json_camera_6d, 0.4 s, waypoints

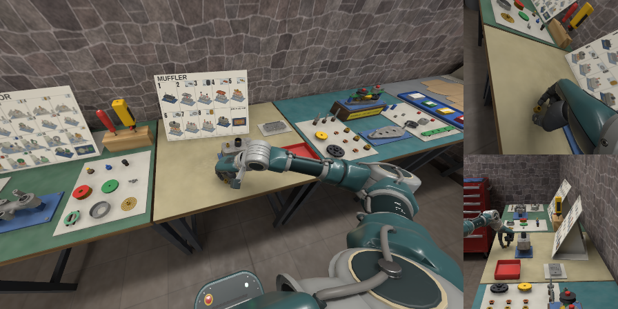R -24 102 618, -1 66 75, -87 -38 32, 11, tips 15 28 125, 15 65 126, 7 44 68, -10 41 61, -22 39 55. Base. Head -16 49. Camera 547, 0 -66 -75
{"arm": {"position": [-0.024, 0.102, 0.618], "rotation": [-0.496, 0.651, -0.575, -0.868, -0.379, 0.320], "gripper": 0.011, "thumb": [0.015, 0.028, 0.125], "index": [0.015, 0.065, 0.126], "middle": [0.007, 0.044, 0.068], "ring": [-0.010, 0.041, 0.061], "little": [-0.022, 0.039, 0.055]}, "base": [0.000, 0.000, 0.000], "head": [-0.280, 0.849]}

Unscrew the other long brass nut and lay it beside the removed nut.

{"arm": {"position": [-0.022, 0.055, 0.579], "rotation": [-0.671, 0.554, -0.493, -0.741, -0.512, 0.434], "gripper": 0.011, "thumb": [0.015, 0.028, 0.125], "index": [0.015, 0.065, 0.126], "middle": [0.006, 0.044, 0.074], "ring": [-0.010, 0.040, 0.065], "little": [-0.021, 0.039, 0.059]}, "base": [0.000, 0.000, 0.000], "head": [-0.279, 0.848]}
